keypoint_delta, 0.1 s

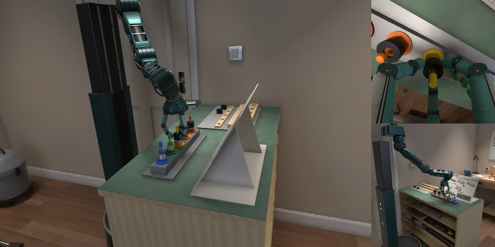R -57 382 966, 0 100 0, -40 0 -92, 33, tips 0 -25 152, 22 13 152, -21 12 152. Base. Camera 1332, -2 33 94, 100 7 0

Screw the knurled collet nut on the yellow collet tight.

R500500500499500495501500504t500501500i497498501m501499500 B500500500
